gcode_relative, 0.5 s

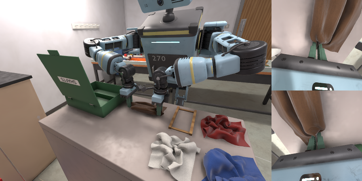R 412 -124 16, 0 1 -100, 100 0 0, 7. L 415 62 18, 0 0 -100, -100 1 0, 7. Base. Camera 946 226 420, -78 -44 -44, -47 88 -5

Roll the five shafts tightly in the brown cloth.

T1 G91 G1 X1.1 Y0.0 Z8.9
T2 G91 G1 X-0.1 Y0.2 Z8.1 A0.3 B-0.2 C-0.1 S6.7
